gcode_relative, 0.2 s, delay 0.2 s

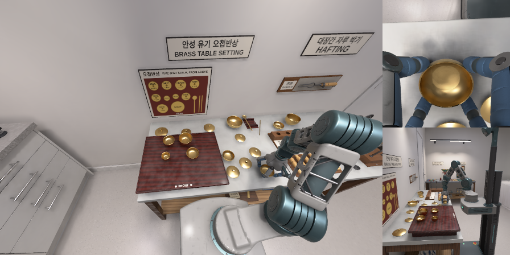R 327 -346 30, -1 0 -100, 73 68 0, 73, tips 0 -46 157, 46 0 157, 0 45 157, -46 0 157. Base. Camera 20 155 781, 69 -6 -72, -9 -100 0

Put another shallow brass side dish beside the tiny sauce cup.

G91 G1 X7.4 Y39.2 Z22.4 A0.0 B0.0 C0.0 S57.5
M100 (index) 1.2 0.0 0.3
M100 (ring) -1.2 0.0 0.1
